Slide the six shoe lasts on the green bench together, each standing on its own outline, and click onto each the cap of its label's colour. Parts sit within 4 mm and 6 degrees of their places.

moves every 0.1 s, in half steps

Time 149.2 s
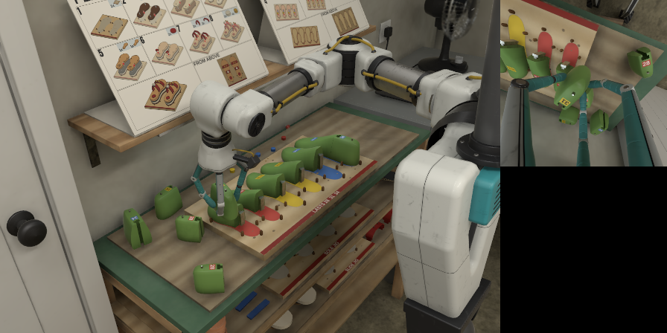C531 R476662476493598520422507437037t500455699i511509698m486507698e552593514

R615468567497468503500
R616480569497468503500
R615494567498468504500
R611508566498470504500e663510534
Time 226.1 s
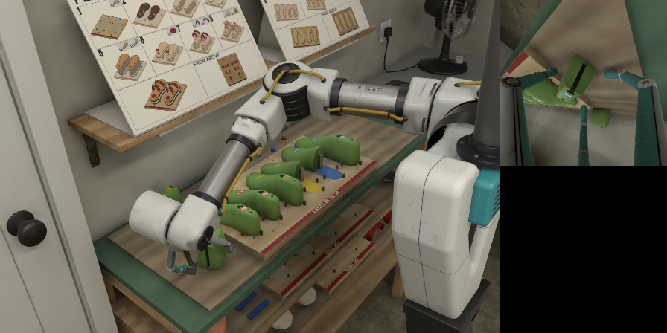C531 R462683462515578561403501522101t500435699i546527699m454526699e516594477

Rt500505500
Rt500505500
Rt500505500
Rt500504500
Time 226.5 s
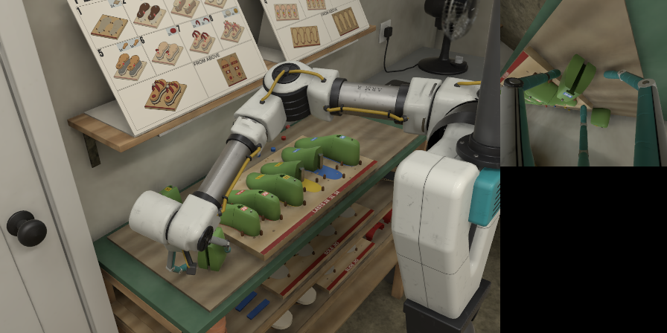C531 R462683462515578561403501522097t500441699i546527699m454526699e516594477

Rt500504500
Rt500504500
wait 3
R500494497e497494497
R500488497e498476494
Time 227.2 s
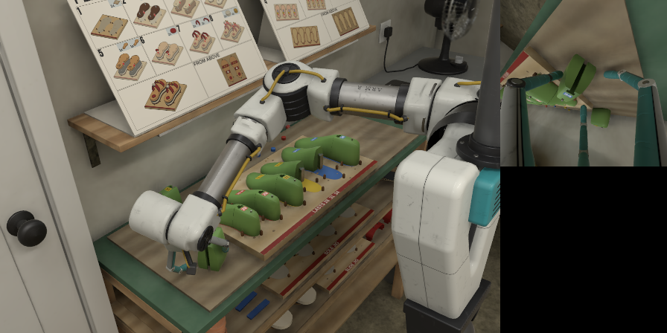C531 R462683462515578561403501522093t500446699i546527699m454526699e516594477

R500472497e496460493
R502456499e502454499
R503442500494502502500e513450515
R503438503484502506500t500498500i502501500m498501500
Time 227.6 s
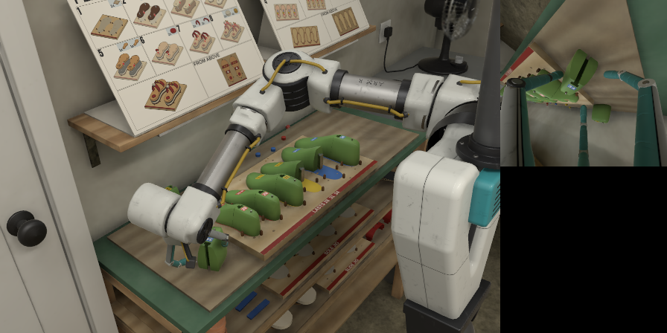C531 R462677462514578560403501522093t500447699i546527699m454526699e516587477

R504444507471504509500
R508456512459506514500
R509468516448508516500
R510476518442508518500
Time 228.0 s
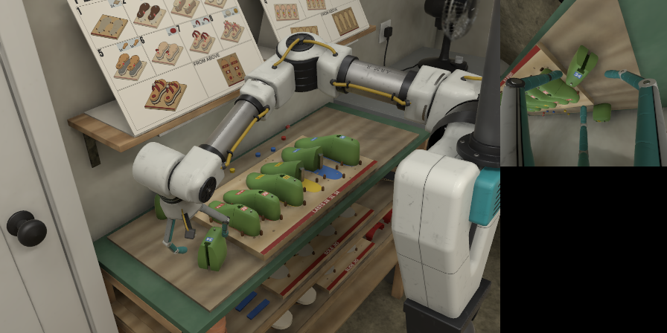C531 R463671463510589543403499525097t500445699i548528699m453527699e524583489

R511482519439510518500
R510488518442508518500
R509496516449508514500
R506504510459506511500
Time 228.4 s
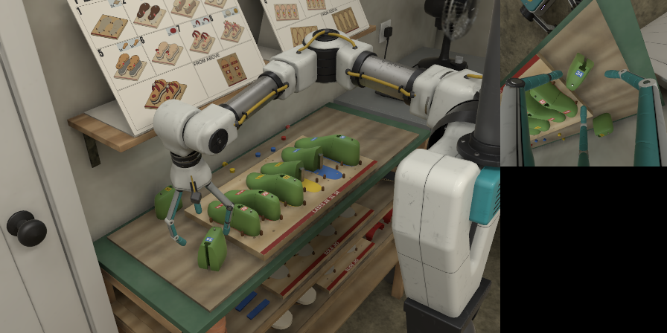C531 R464669464504599516404499529097t500445699i548528699m453527699e539587505

R502508506474504506500
R501510502
R500508497494502502500
hold
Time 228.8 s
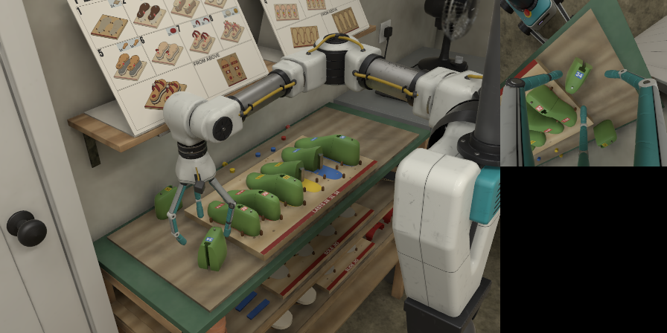C531 R464671464500600501405500532097t500445699i548528699m453527699e543590509

hold
R500498497500500500500
R500498497
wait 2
R500504497e501498502
R500510497500498500500
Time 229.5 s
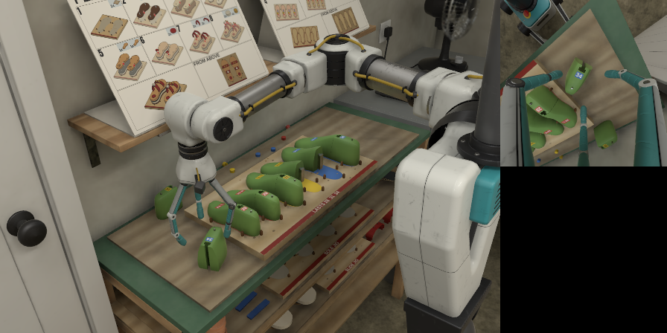C531 R464672464500600500405500532097t500445699i548528699m453527699e544591509

R502524496
R502536496
R502548496
R500554497
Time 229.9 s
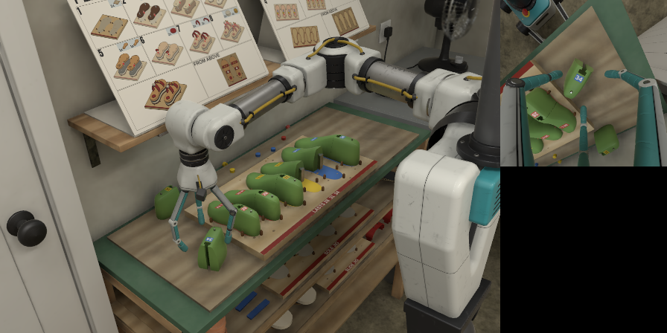C531 R464677464500600500405500531097t500445699i548528699m453527699e544593509

R500550497500498500500
R502542499
R502528499
R500516497500500500500
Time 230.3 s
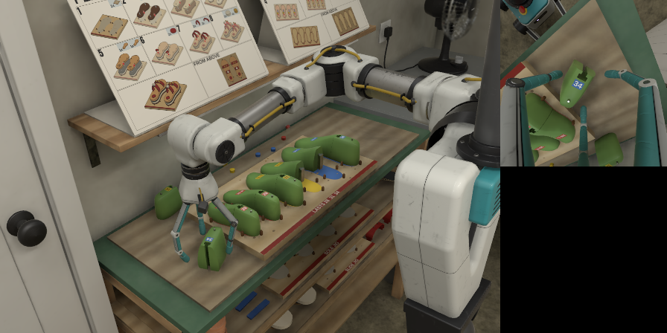C531 R464684464500600500405500530097t500445699i548528699m453527699e543597509

R500508497
hold
hold
Rt500503500i498498500m503499500
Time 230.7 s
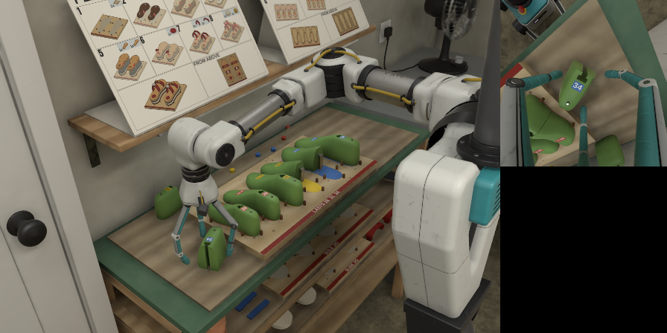C531 R464685464500600500405500530097t500445699i548528699m453527699e543598509

Rt500505500i496497500m505497500
Rt500505500
Rt500505500i495498500m504497500
Rt500505500i495498500m504497500
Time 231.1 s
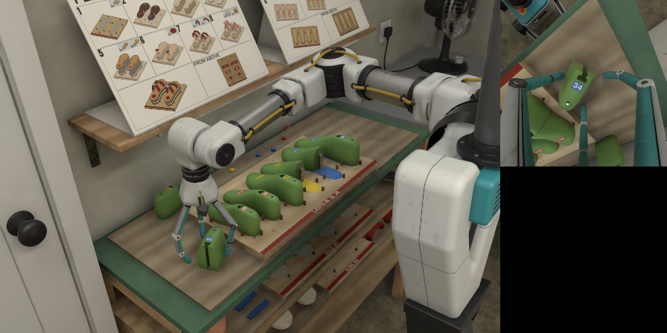C531 R464685464500600500405500530085t500451699i543525699m458524699e543598509

Rt500505500i496498500m504498500
Rt500500501i496497500m504498500
Rt500498500i496497500m504498500
Ri496497500m504498500
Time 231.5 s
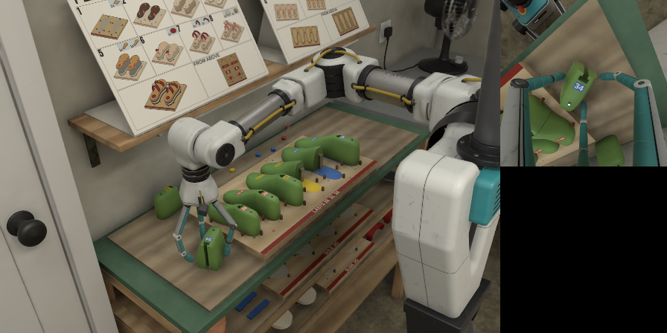C531 R464685464500600500405500530078t500452700i538522699m462522699e543598509

Ri496498500m504498500
Ri496498500m504498500
Ri495498500m504498500
Ri496498500m504498500
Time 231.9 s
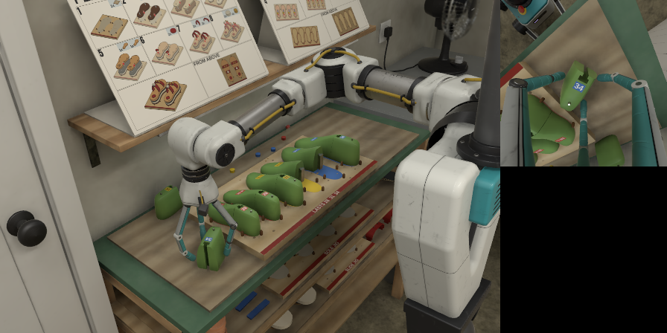C531 R464685464500600500405500530070t500451699i532519700m467519699e543598509

Ri496498500m504498500
Ri496497500m504498500
Ri496497500m504498500
Ri496497500m504497500
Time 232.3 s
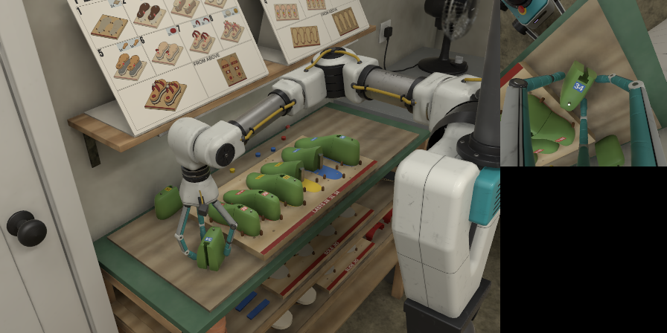C531 R464685464500600500405500530063t500451699i528516700m472517699e543598509

Ri495498500m504497500
Ri495498500m504497500
Ri500500499m504498500
Ri502500500m504498500
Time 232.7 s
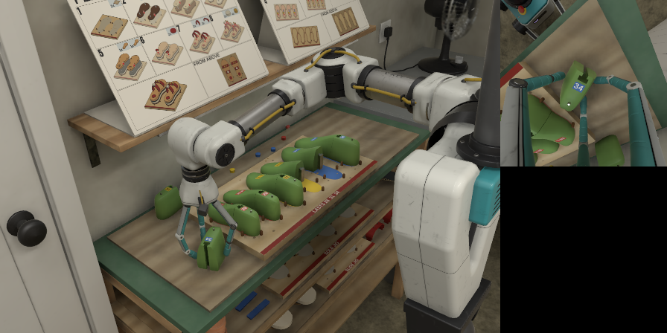C531 R464685464500600500405500530057t500451699i525515699m477513699e543598509

Rm504498500
Rm504498500
Rm504498500
Rm504498500
Rt500501500i499499500m500499500
Rt500506500i493496498m505496498
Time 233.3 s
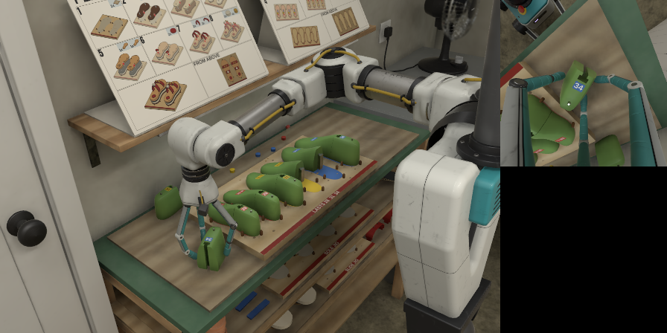C531 R464685464500600500405500530055t500451699i527515700m482511700e543598509

Rt500512499i486492496m512492496
Rt500517497i480488493m520488492
Rt500517497i486490495
Rt500521497i489490497m516484493
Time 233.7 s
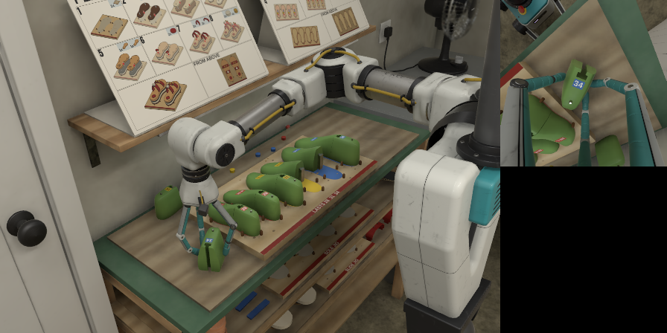C531 R464685464500600500405500530041t500454699i515511696m489511698e543598509

Ri493490498m510483494
Rt500519498m509481495
Ri494489497m508480494
hold
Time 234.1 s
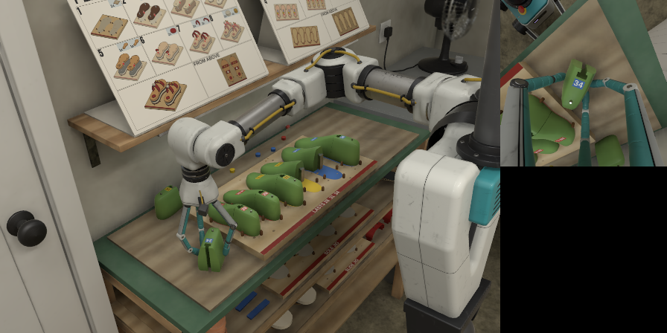C531 R464685464500600500405500530039t500454699i514511697m490510698e543598509

hold
Rt500520497i496490498m508480494
R500494497
R500490497i497490498m507479494
R500480497
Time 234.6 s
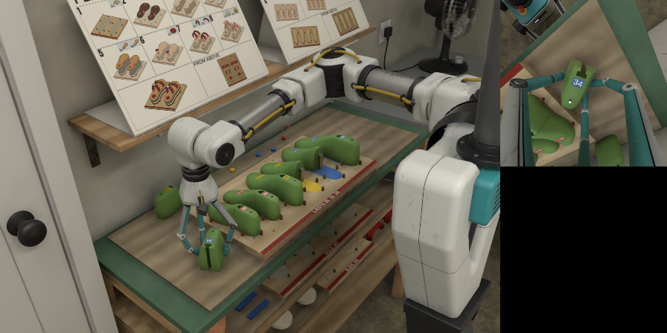C531 R464685464500600500405500530039t500453699i515510697m490509698e543598509

R500470497i498491498m506479494
R500464497e501476502
R500462497
R500468497i499490498m506480494
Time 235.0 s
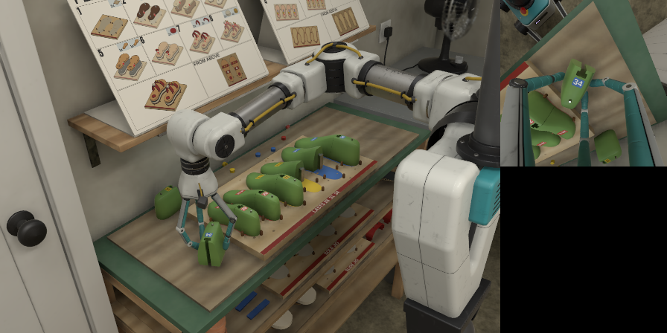C531 R464680464500600500405500530040t500452699i515509697m490509698e543595509

R500474497
hold
hold
Ri500490499m506481495
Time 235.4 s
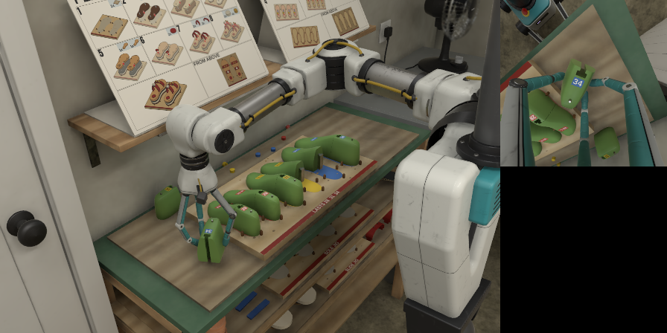C531 R464678464500600500405500530040t500452699i515509697m490509698e544593509

hold
hold
R507488502500506500500
R515478508500512500500
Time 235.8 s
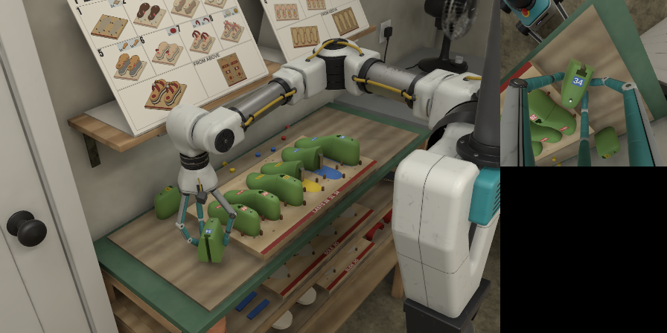C531 R465677464500600500405500532040t500452699i516508698m491509698e544593509

R531456518500526500500
R547438528500538500500
R562416539500552500500
R573406546500562500500
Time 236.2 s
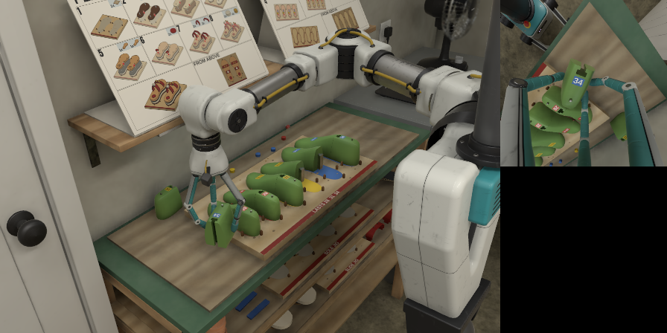C531 R472668470500600500414500551040t500452699i516508698m491509698e551589514

R581406552502566499500e590446541
R588416557502570499500e600450541
R597436565502570499500e610464540
R602454571500570500500e618474536
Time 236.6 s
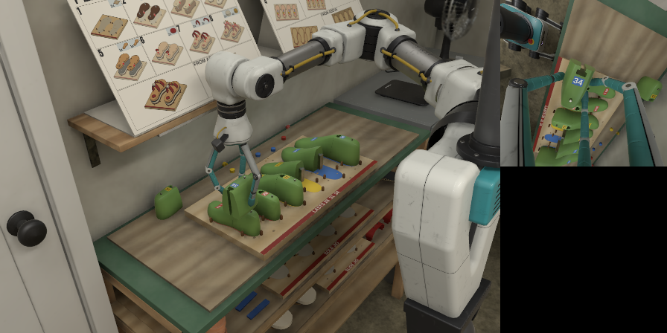C531 R484656478499600500436499577040t500452699i516508698m491509698e566581520

R609472578500570500500
R613484580500570500500
R614490581500570500500
R614494581500570500500
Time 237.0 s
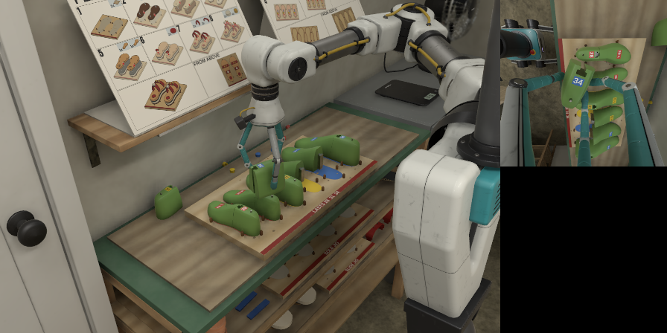C531 R504653493498600501475499597040t500452699i516508698m491509698e587580526

R614494581500570500500
R617494582500570497500e642508500
R617496582500570497500
R616500580500570500500
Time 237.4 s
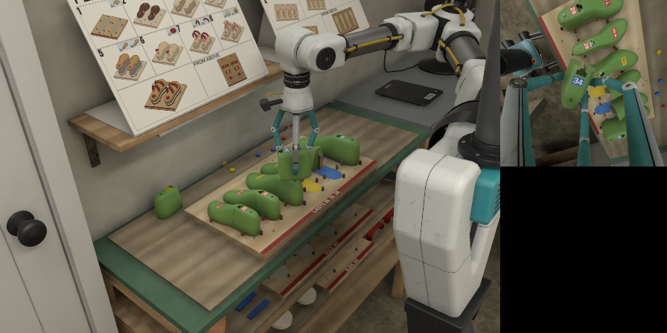C531 R522653507499600501513499599040t500452699i516508698m491509698e610581527

R613508577500570500500
R612516576500572500500
R612524573500572500500
R608530568500570500500
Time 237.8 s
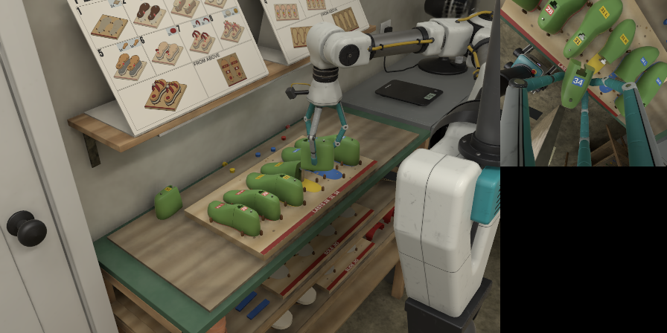C531 R538655519499600501546500589040t500452699i516508698m491509698e630586523

R596532560501562502500
R580532548501552502500
R554526533502536499500
R531518518502522499500
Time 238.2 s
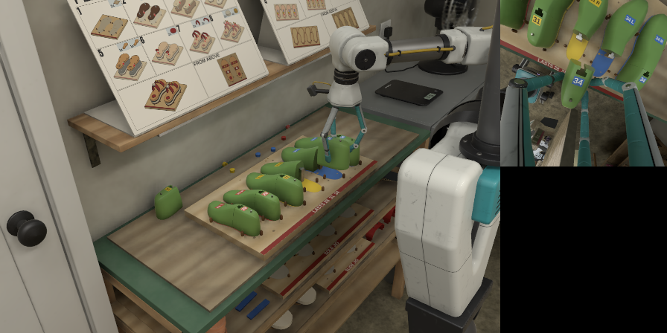C531 R552661528498600501572500569040t500452699i516508698m491509698e644590518

R515508508
R506502500
hold
hold
hold
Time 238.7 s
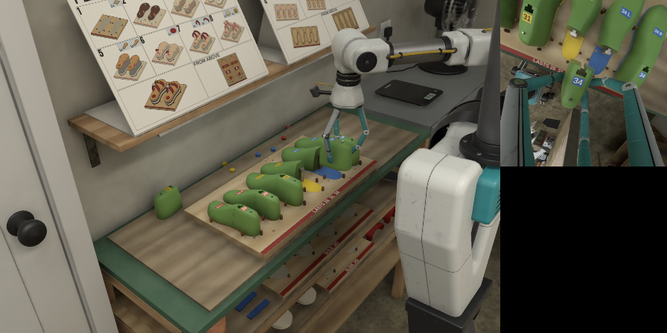C531 R554663529499600502574500567040t500452699i516508698m491509698e645591517

hold
hold
hold
hold
R497494497
Ri499490498m504482495
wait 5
R500496503
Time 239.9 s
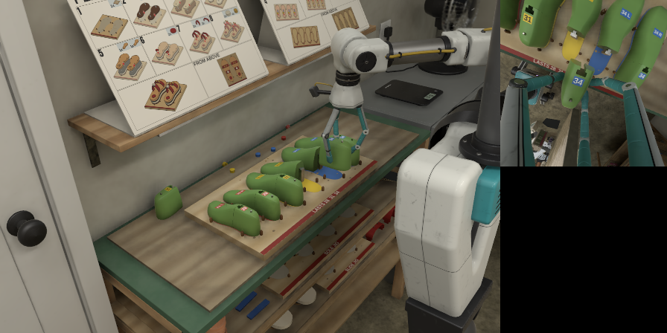C531 R553662529499600502574500567040t500452699i516508698m491509698e645591517

R500496513501500502500
R499496530
R498498547
R497500561503502503500
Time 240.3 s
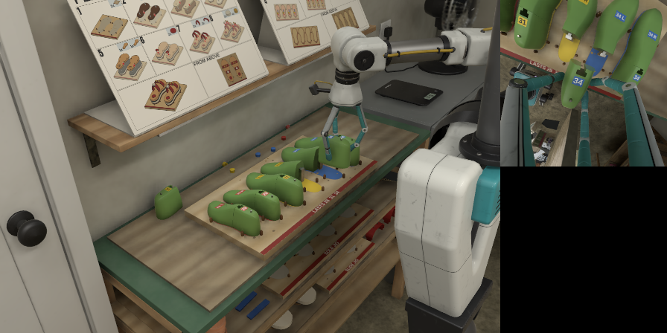C531 R553662533498600502574500567040t500452699i516508698m491509698e645591517

R496502566e497498503
R498506559503500503500e497494503
R498508547e494496502
R496510529
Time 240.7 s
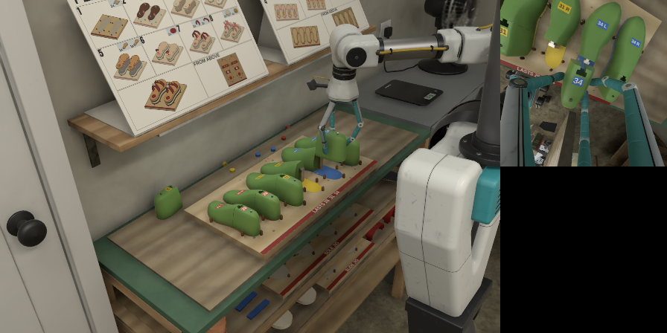C531 R552664543497600503575500567040t500452699i516508698m491509698e643590518

R497510515501500502500
R497510505
R497508500
R497508500
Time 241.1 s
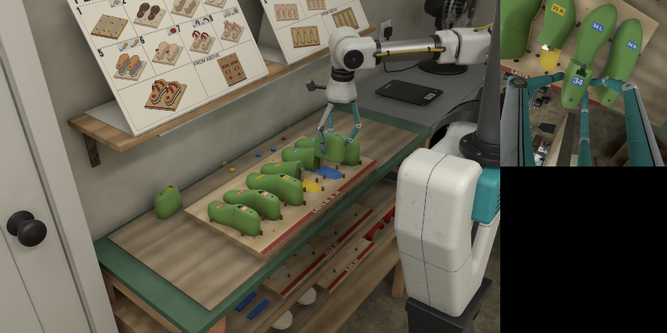C531 R552666546497600503575500567040t500452699i516508698m491509698e643591518

R499506498
R499504498
R499502496
hold
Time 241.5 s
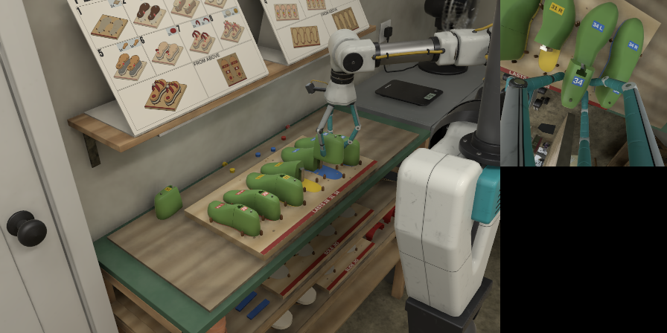C531 R552668546497600503575500567040t500452699i516508698m491509698e642591518

hold
hold
R500498497
R500502497
R500510497
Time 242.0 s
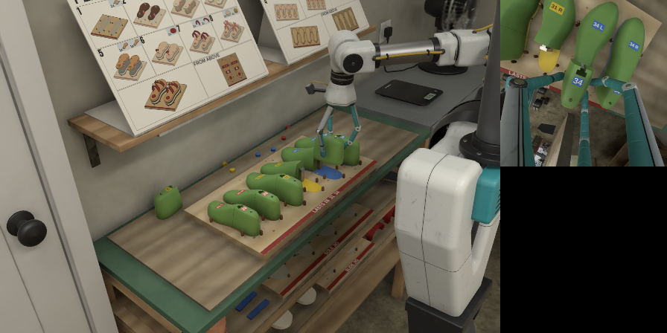C531 R552668546496600503575500567040t500452699i516508698m491509698e643591518

R500516497
R499526496
R499532496
R500536494
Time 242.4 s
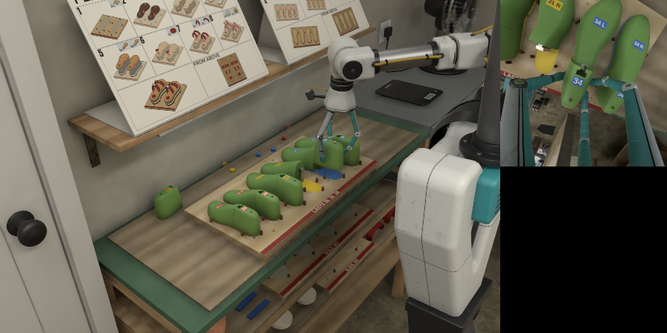C531 R551672546497600503575500567040t500452699i516508698m490509698e642592518

R502536496
R502532496
R502526496
R500518494
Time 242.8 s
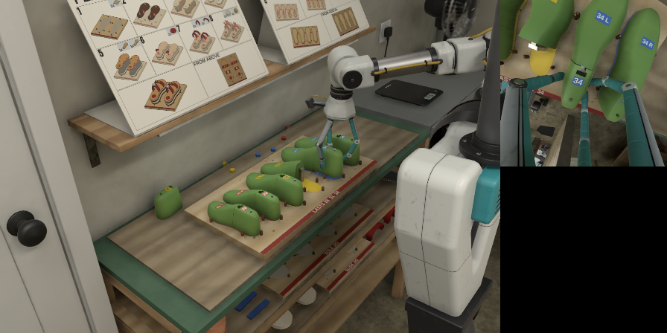C531 R552679546497600503575500567040t500452699i516508698m491509698e642593519

R502512496t500517498i498493499m504487497
R500504497t500506499i500497499m501495499
Rt500499500i501500500m499500500
Rt500499500i502500500m499501500
Rt500499500i502501500m498501500
Rt500498500i503501500m497501500
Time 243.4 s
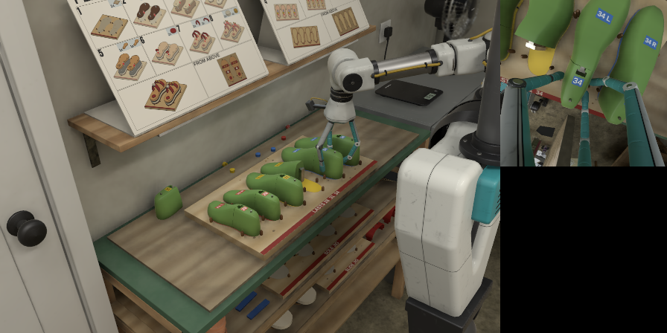C531 R552680546496600503575500567044t500449699i517510698m490510698e642594519

Rt500495500i508504500m492503500
Rt500489500i518510501m481508501
Rt500486500i524515501m473513501
Rt500487500i522514501m471515501
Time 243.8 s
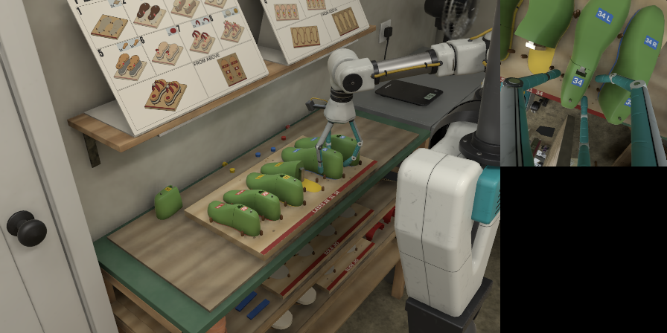C531 R552680546496600503575500567068t500441699i530516699m477515699e642594519

Rt500494500
Rt500499500m490505500
Rt500503500i502501500
Rt500504500
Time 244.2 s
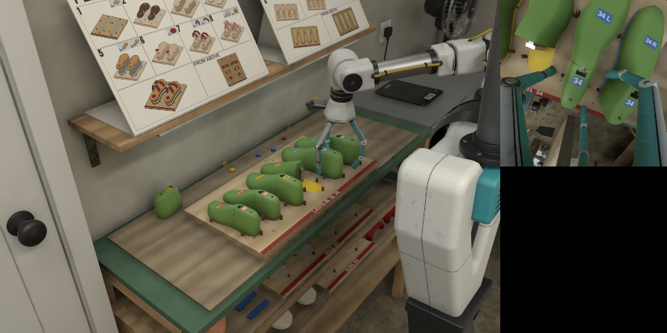C531 R552680546496600503575500567105t500433699i547528699m452528699e642594519

Rt500504500
Rt500504500
Rt500504500
Rt500505500
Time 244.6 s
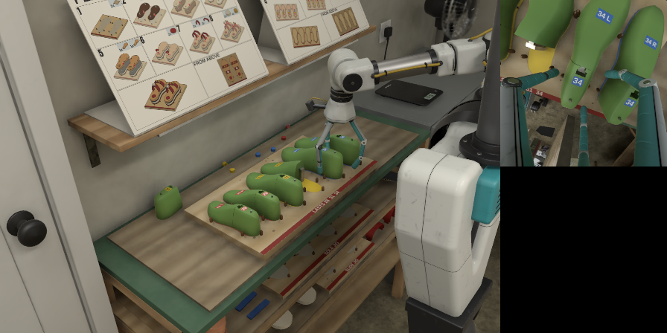C531 R552680546496600503575500567102t500438699i547528699m452528699e642594519

Rt500505500
Rt500505500
hold
hold
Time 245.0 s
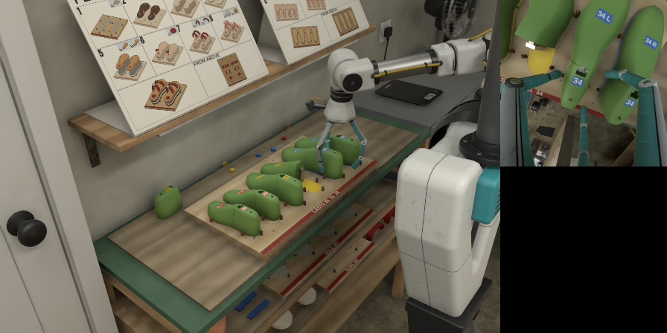C531 R552680546496600503575500567097t500445699i547528699m452528699e642594519

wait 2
R500492497
R500484497
R499466496
R495448494500498500500
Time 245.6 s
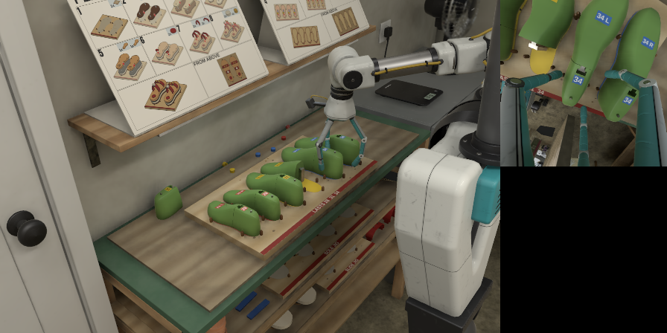C531 R552677546496600504575500567097t500445699i547528699m452528699e642594518

R484428487503490500500
R471412478505478503500t500503500i498499500m502498500
R449402468510462505500t500505500i494496500m506496500e485474507
R431400456514450507500t500502500i498499500m502499500
